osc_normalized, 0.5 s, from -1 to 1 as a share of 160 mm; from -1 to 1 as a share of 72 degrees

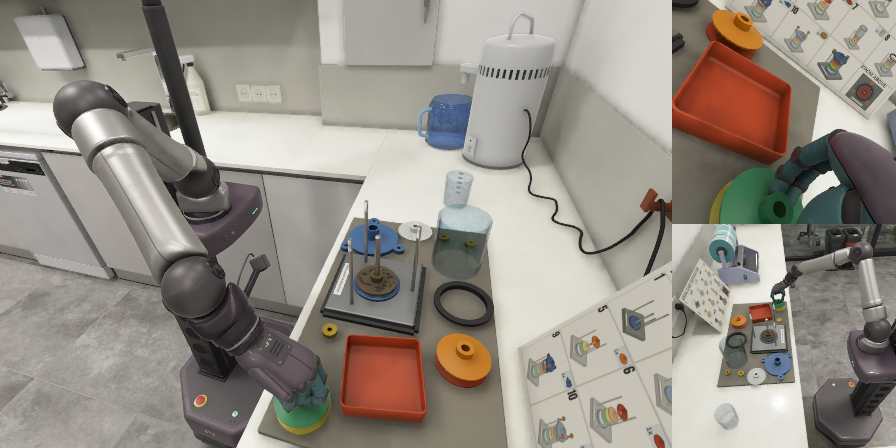R 524 -389 59, 3 0 -100, 100 -3 3, 20, tips 15 28 125, 24 65 125, 6 63 125, -10 42 56, -22 42 51. Base. Camera 689 -626 567, -29 76 -57, 94 33 -5

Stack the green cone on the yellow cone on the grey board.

[-0.004, -0.002, 0.015, -0.001, 0.001, 0.000, 0.47, -0.006, -0.098, 0.021, 0.007, 0.061, 0.013, 0.000, 0.050, 0.013, 0.000, 0.000, 0.000, 0.000, 0.000, 0.000, 0.000, 0.000, 0.000]
